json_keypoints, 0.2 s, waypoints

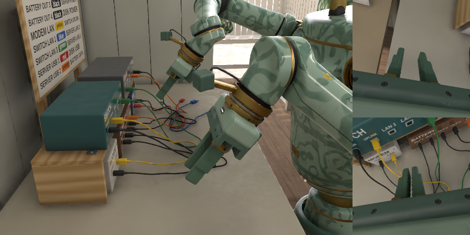R 547 -7 1034, 59 -10 -80, -19 -98 -2, 5. L 481 402 1042, 59 0 -81, 0 -100 0, 29. Base. Camera 506 859 1324, 0 -92 -39, -100 1 -2
{"right": {"points": [476.5, 4.7, 1130.4, 549.4, 5.7, 1034.2, 544.7, -19.3, 1033.7]}, "left": {"points": [410.5, 402.1, 1139.2, 480.8, 377.6, 1042.0, 480.6, 426.4, 1041.8]}, "base": [0.0, 0.0, 0.000]}

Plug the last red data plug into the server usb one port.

{"right": {"points": [461.7, -36.2, 1121.5, 533.1, -47.4, 1024.7, 523.1, -73.3, 1024.3]}, "left": {"points": [410.8, 402.1, 1139.1, 481.1, 377.7, 1041.8, 480.8, 426.4, 1041.6]}, "base": [0.2, 0.0, 0.000]}
